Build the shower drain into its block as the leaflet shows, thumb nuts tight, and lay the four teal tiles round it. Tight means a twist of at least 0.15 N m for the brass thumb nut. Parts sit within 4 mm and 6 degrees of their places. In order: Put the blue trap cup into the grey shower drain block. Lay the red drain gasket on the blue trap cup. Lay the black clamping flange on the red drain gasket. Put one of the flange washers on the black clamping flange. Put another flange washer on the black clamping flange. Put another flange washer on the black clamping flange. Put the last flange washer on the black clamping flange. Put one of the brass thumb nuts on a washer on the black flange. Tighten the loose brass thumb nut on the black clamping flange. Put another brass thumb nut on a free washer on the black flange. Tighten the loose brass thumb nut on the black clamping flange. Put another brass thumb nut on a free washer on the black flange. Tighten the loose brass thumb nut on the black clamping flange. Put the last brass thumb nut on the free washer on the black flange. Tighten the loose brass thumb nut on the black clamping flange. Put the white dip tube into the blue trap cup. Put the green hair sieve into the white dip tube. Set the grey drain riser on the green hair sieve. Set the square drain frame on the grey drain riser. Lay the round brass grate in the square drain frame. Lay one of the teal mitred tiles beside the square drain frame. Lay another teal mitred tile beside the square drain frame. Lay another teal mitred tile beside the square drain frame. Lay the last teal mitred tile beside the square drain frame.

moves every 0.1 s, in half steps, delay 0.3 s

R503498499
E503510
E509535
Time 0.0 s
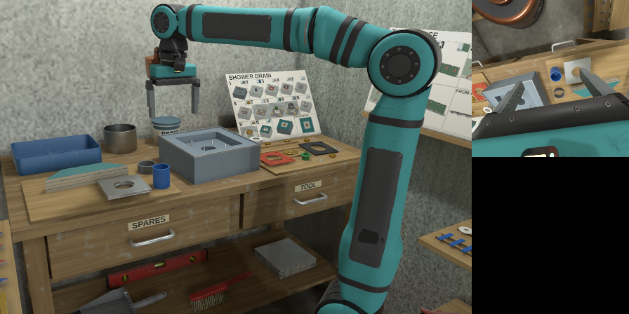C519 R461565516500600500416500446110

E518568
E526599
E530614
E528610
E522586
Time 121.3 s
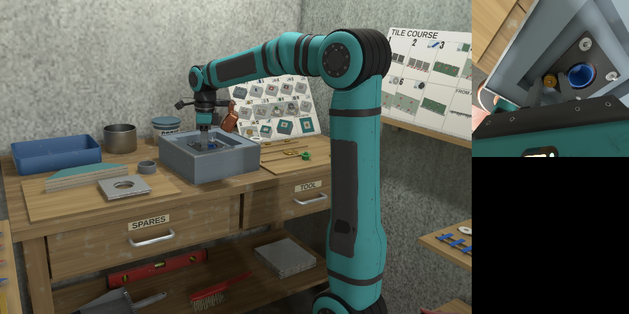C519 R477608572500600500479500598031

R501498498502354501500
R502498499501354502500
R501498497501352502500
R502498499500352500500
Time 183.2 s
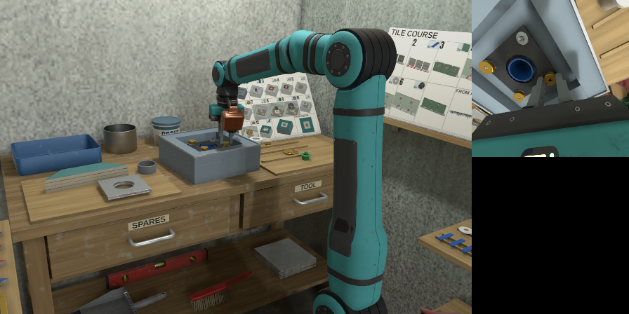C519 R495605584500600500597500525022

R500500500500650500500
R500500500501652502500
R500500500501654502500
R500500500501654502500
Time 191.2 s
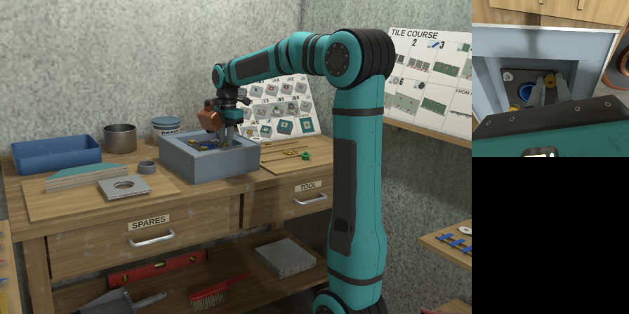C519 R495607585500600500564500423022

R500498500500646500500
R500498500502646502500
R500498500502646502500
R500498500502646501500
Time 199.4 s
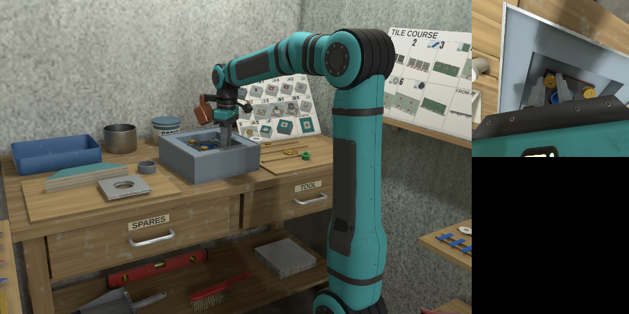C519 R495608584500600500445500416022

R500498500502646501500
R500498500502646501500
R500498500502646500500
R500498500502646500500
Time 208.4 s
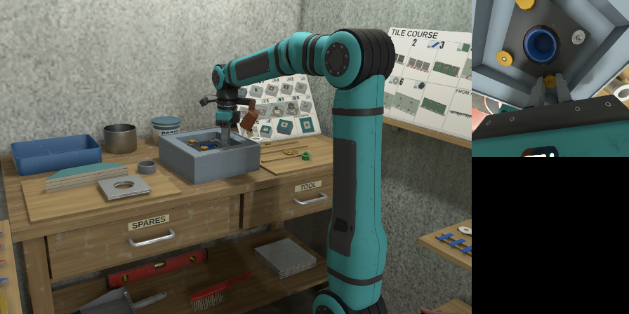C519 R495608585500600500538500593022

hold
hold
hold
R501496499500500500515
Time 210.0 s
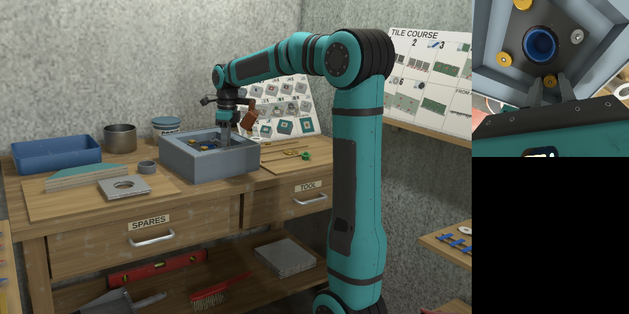C519 R495608585500600500512500599031

R503498499502354501500
R501498498500354500500
R501498499500354500500
R502498499500354500500
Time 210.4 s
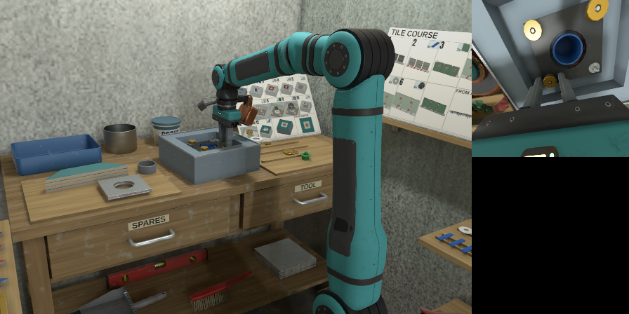C519 R495608585500600500431500572031

R502496499500354500500
R502496498500354500500
R500498498500354500500
R500498498500352500500
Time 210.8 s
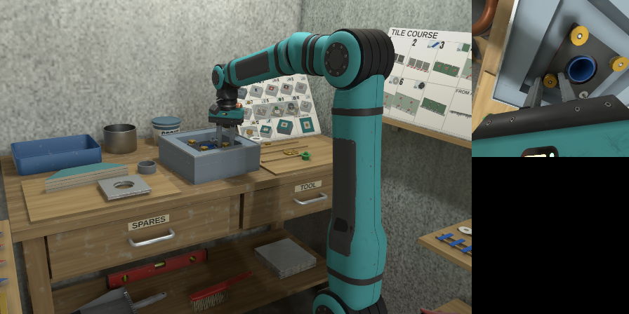C519 R495608585500600500400500502031

R501498498500352500500
R501498498500354500500
R501498499500354500500
R502498499500354500500
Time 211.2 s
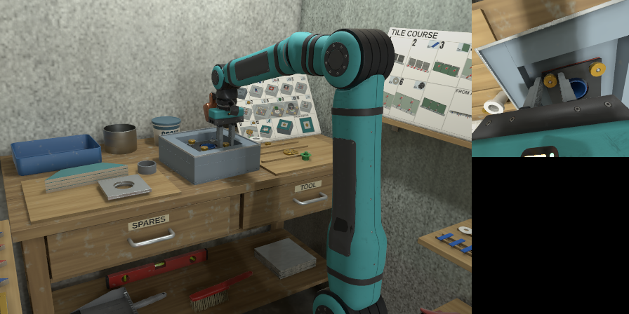C519 R495608585501600500428500431031

R502498499500354500500
R500498500500354500500
R500498500500354500500
R500498498498360500500
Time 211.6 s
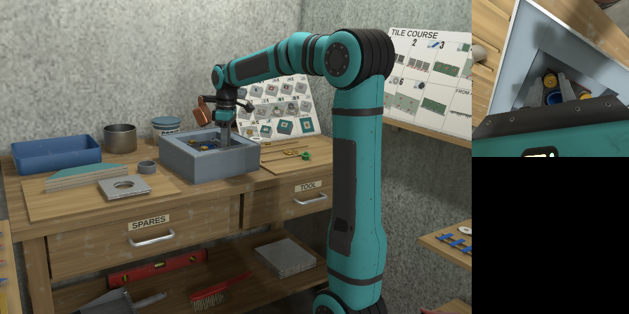C519 R495608585501600500498500400031

R501496498498396499500
hold
hold
R501498499500492500482
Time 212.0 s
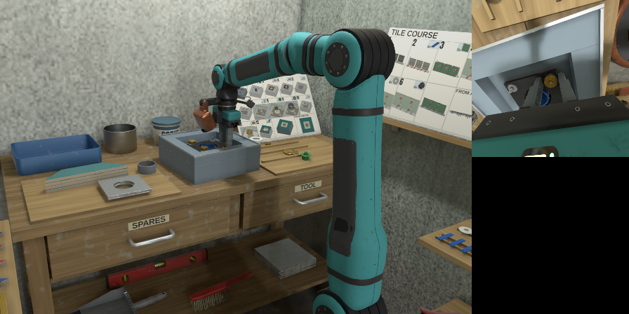C519 R495608585500600500560500420031

hold
hold
hold
R500498500500508500500
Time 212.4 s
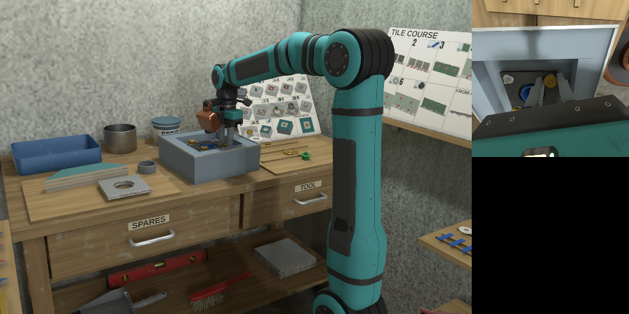C519 R495608585500600500574500432022

R500498500501544501500
R500498500501586501500
R500498500501622501500
R500498500502640501500
R500498500502646501500
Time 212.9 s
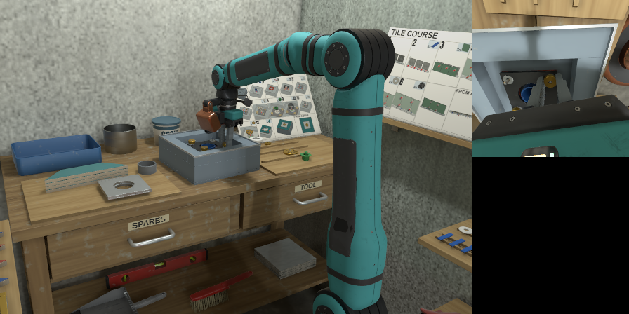C519 R495608585500600500570500429022

R500498500502648501500
R500498500502648500500
R500498500502648500500
R500498500502648501500
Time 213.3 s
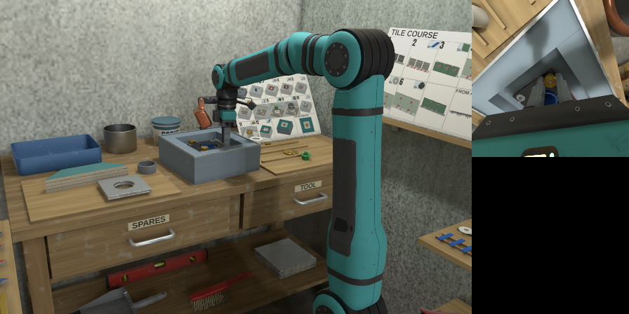C519 R495608585500600500501500400022

R500498500503648501500
R500498500501650502500
R500498500502650501500
R500498500500650500500
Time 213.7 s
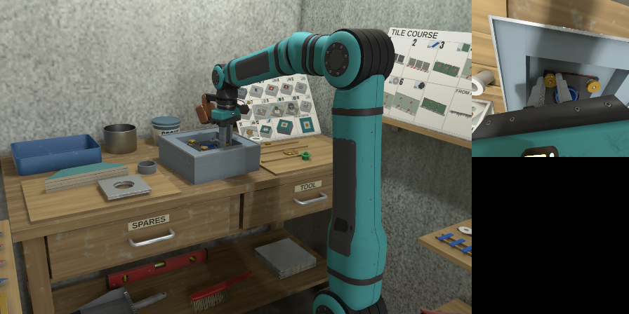C519 R495608584500600500430500429022

R500498500500648500500
R500498500500648500500
R500498500500648500500
R500498500500648500500
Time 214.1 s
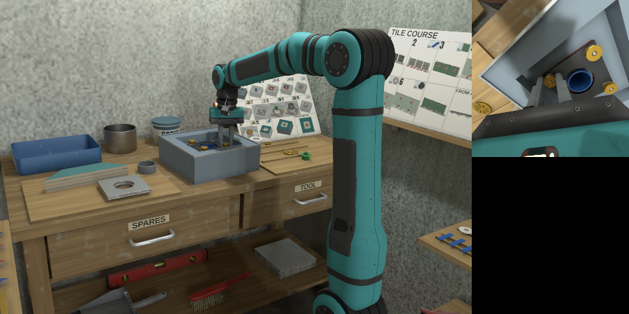C519 R495608584500600500400500500022

R500498500500650500500
R500498500500650500500
R500498500500644500500
R500498500500608500500
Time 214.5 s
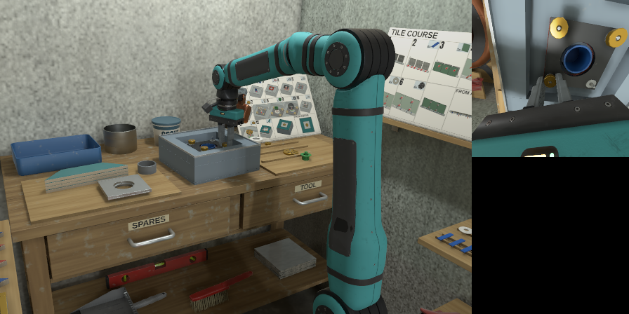C519 R495608584500600500429500570022

hold
hold
hold
hold
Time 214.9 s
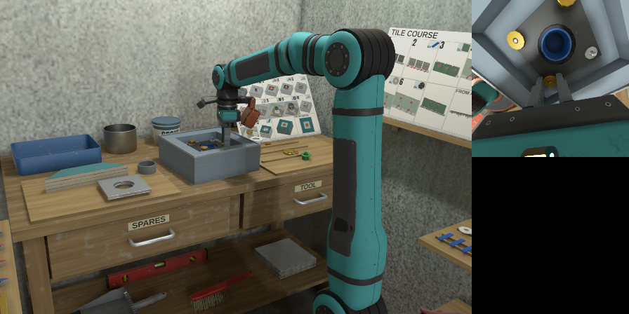C519 R495608585500600500490500599023

hold
R502498500500502500515
R502498500500502500513
hold
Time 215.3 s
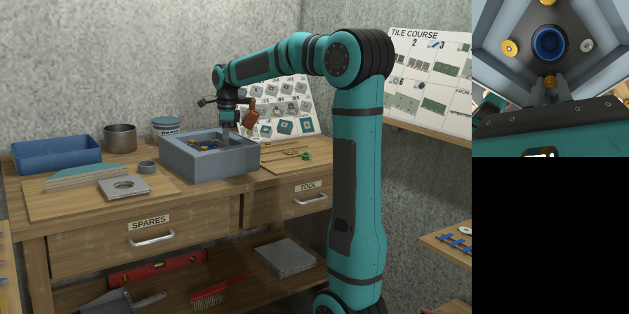C519 R495608585500600500497500600023

hold
R500494498
R500476498
R502458500502496500500
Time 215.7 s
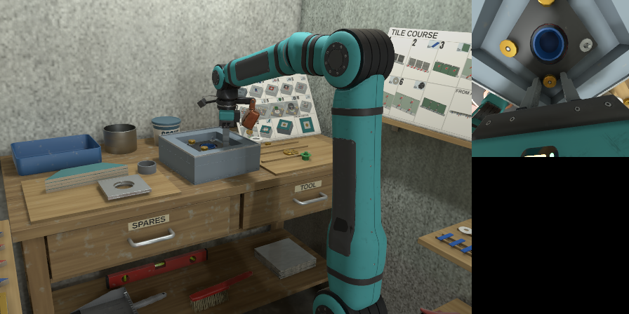C519 R495608585500600500497500600038

R512450512502476500500
R525456529500450500500
R536470548500424500500
R543482560500408500500
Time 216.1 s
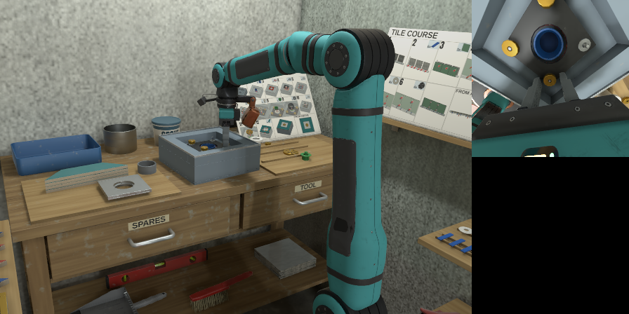C519 R495605585500600500497500600036

R549490563500398500500
R550492566500396500500
R551494566501394498500
R550496567501392498500
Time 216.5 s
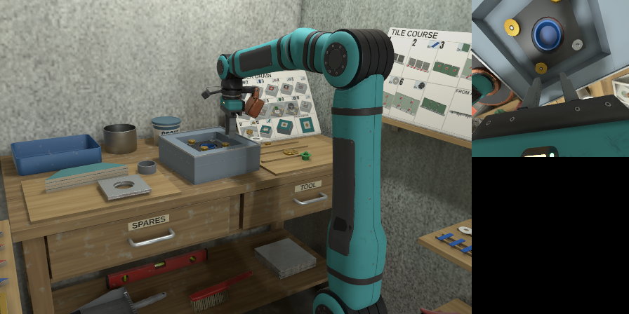C519 R500600592500600500459500591036

R550496566503392500500
R550498565500392500500
R550498566500392500500
R551498566500392500500
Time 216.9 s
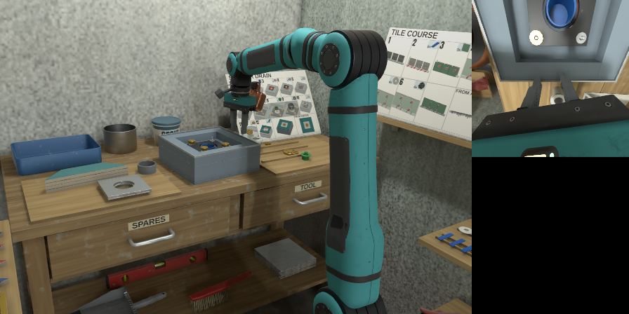C519 R507599602500600500416500555036

R549498567502392500500
R551500567502394500500
R549500566502394500500
R549504566500394500500
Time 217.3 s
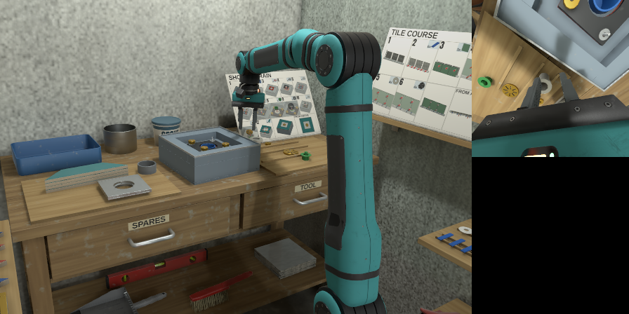C519 R515600613500600499400500500036

R550508566500392500500
R549512565500392500500
R551520566500392500500
R549528564500394500500
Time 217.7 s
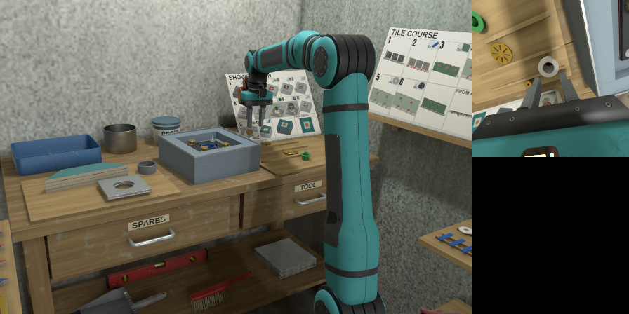C519 R523600624500600500416500446036

R548544562502398499500
R542558557502406499500
R532566541502430499500
R520562526500454500500
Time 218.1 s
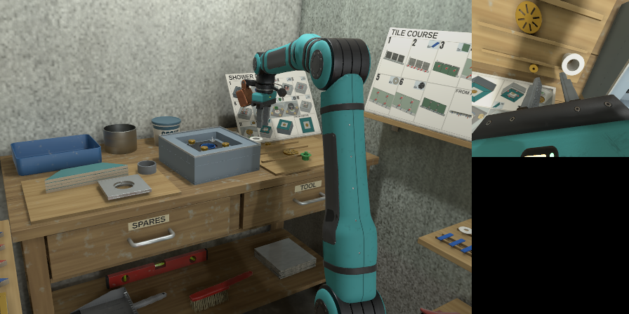C519 R530604634500600499459499409036

R509544511
R504522504500490500500
hold
hold
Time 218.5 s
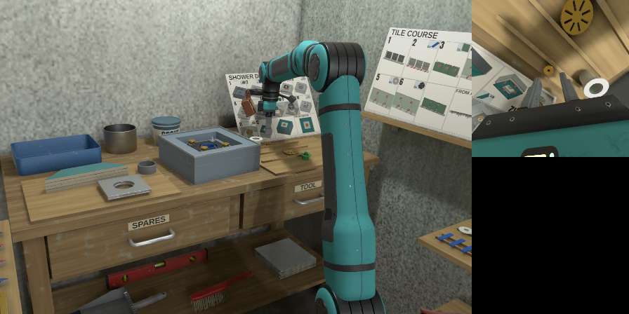C519 R535614641500600500495500400036

hold
hold
hold
R498496496
hold
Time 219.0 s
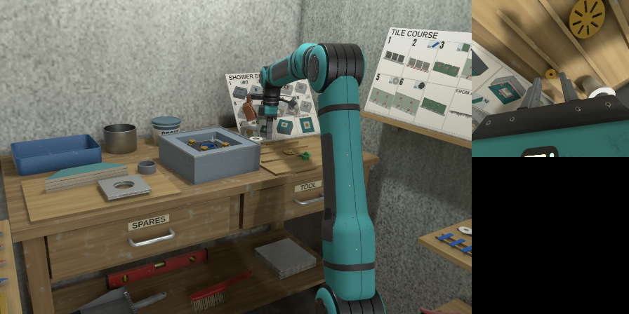C519 R536616641500600500498500400036

hold
R498498496500494500497
R498502498500486500500
R498504498500480500500
R500506498500474500500
R500508498502474500500
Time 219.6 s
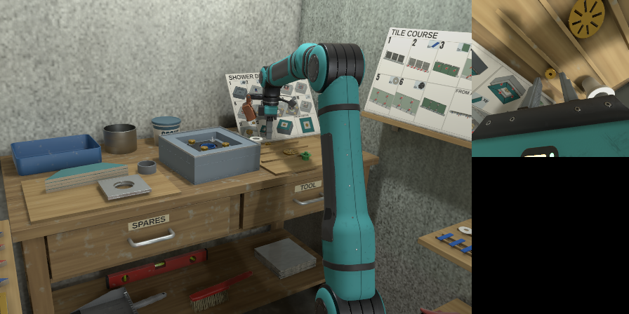C519 R535616641500600500499500400033

R500510496502474500500
R500514496500478500500
R498518498500484500500
R498522498500490500500
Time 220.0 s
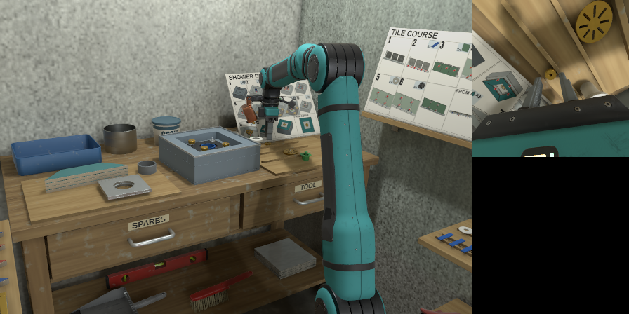C519 R535617641500600500512500401033

R498524498
R500516498
R500508498
hold
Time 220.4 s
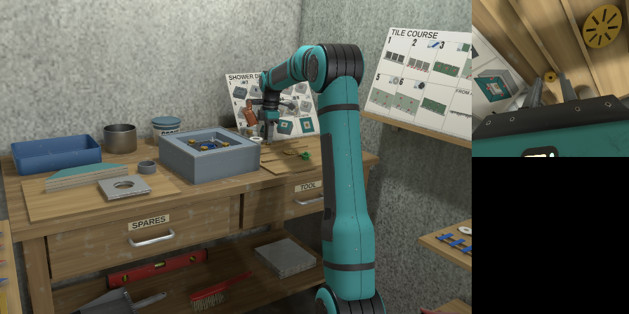C519 R535621641500600500521500402033

R500498498500500500479
hold
hold
R498498498
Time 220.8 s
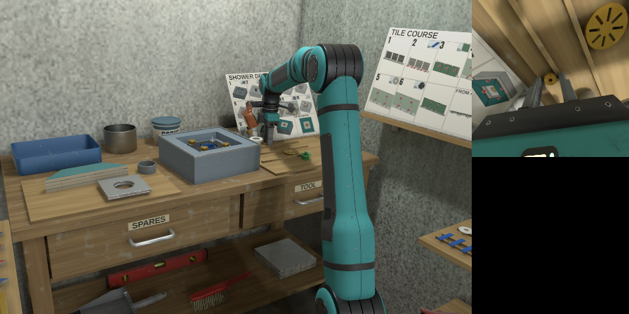C519 R535622641500600500521500402032

R498496498
R498488498
R498480498
R500470498
R500466498
R500472498
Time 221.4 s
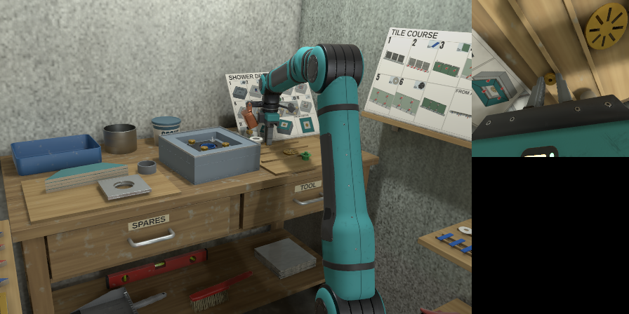C519 R535622641500600500521500402022

hold
hold
hold
hold
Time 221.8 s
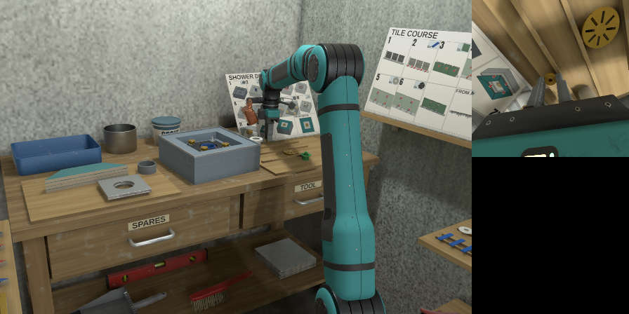C519 R535618641500600500521500402022

R497474495500498500500
R493452492500494500500
R478422481500482500500
R460406468500466500500
R434406449500444500500
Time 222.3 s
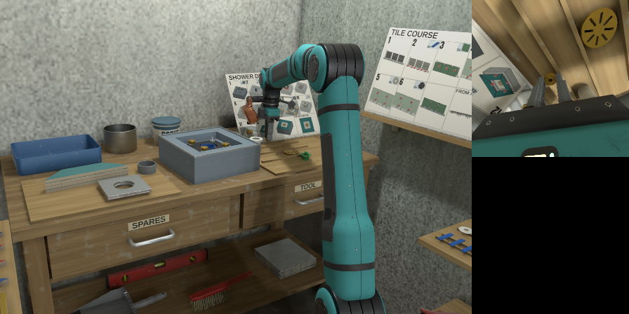C519 R535616641500600500522500402022

R412420432500424500500
R396440420500410500500
R385460413500400500500
R382476411500396500500
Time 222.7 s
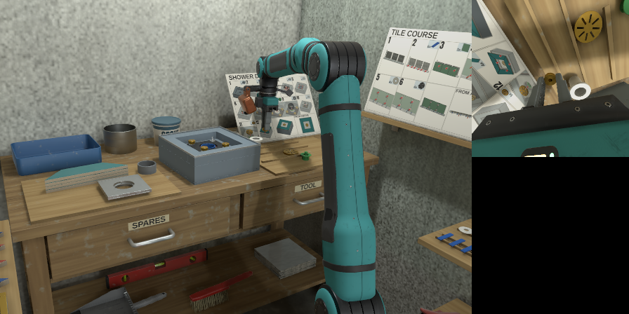C519 R529603636500600500540500408022

R379488408500394500500
R379494406500394500500
R379498408500394500500
R384500411498400501500
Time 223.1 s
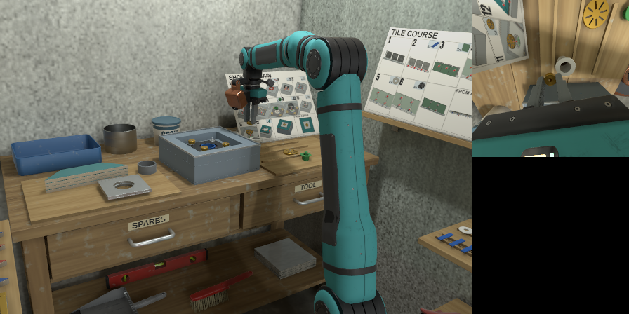C519 R514597625500600500576500436022

R394502419498406501500
R412504433498424500500
R434506447500440500500
R459504466500464500500
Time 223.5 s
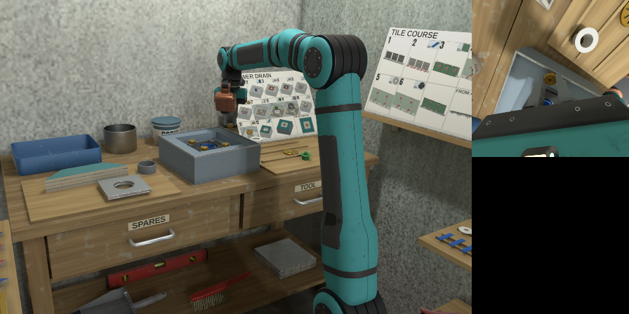C519 R493597610500600501600500493022

hold
hold
R499498498500498502500
hold
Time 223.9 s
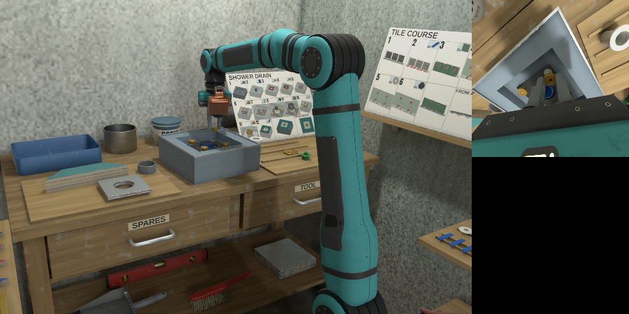C519 R483598602501600500597499523022

hold
R502510499
R502520499
R502526499
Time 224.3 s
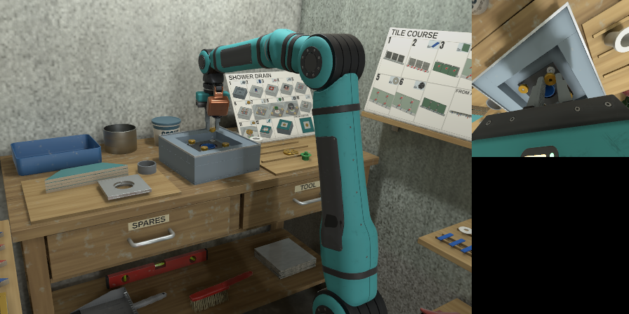C519 R482598602500600500597500526022

R501522498
R501518498
R501516498
R501516498
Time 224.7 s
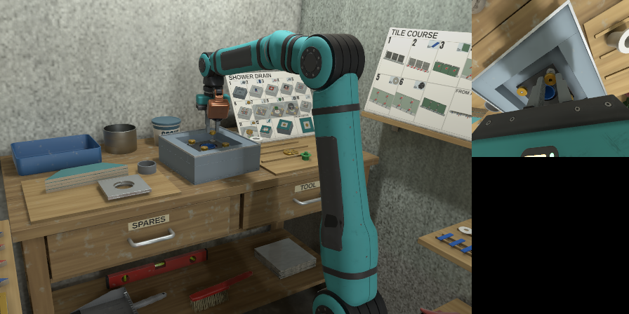C519 R482602602500600500597500526022

R501516498
hold
hold
hold
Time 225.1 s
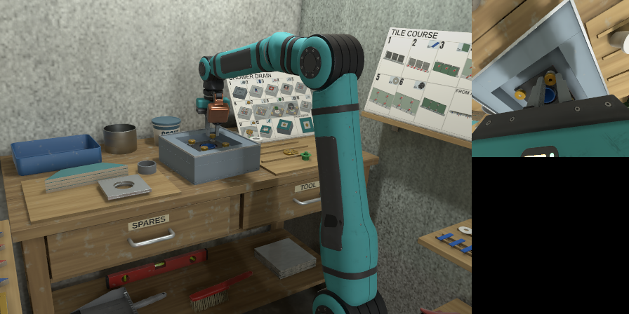C519 R482604602500600500597500526022

R499500498500546500500
R499500498500590500500
R498500498500630500500
R498500498500644502500
